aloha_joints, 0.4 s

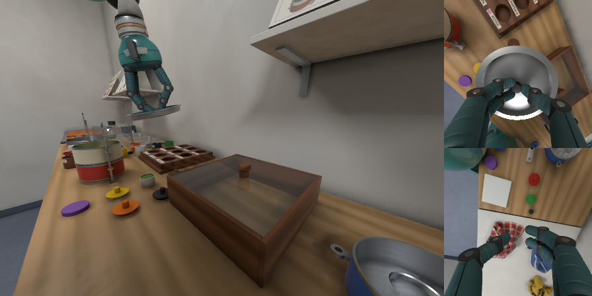R joints 93 97 -51 128 122 -102 45, 290 -296 283, -1 0 -100, 97 24 -1, 24, tips 0 -21 145, 12 20 146, -12 20 147. L joints 64 124 -52 117 -63 76 -21, 324 464 238, 19 -3 -98, 79 -59 17, 8, tips 0 13 145, 12 -12 146, -12 -12 147. Torso joints 484. Base. Head 46 14. Camera 173 67 230, 68 70 -25, 72 -70 0
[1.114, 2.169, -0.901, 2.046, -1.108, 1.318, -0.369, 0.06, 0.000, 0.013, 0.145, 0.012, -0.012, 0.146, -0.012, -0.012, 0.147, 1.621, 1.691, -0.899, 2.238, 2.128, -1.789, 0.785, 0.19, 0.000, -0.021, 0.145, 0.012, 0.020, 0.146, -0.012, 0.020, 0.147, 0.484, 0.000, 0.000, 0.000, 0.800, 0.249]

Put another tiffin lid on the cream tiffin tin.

[1.095, 2.247, -1.024, 1.810, -1.035, 1.412, -0.692, 0.00, 0.000, 0.005, 0.142, 0.012, -0.007, 0.144, -0.012, -0.005, 0.144, 1.623, 1.692, -0.897, 2.239, 2.129, -1.790, 0.786, 0.19, 0.000, -0.021, 0.145, 0.012, 0.021, 0.147, -0.012, 0.020, 0.147, 0.483, 0.000, 0.000, 0.000, 0.799, 0.249]
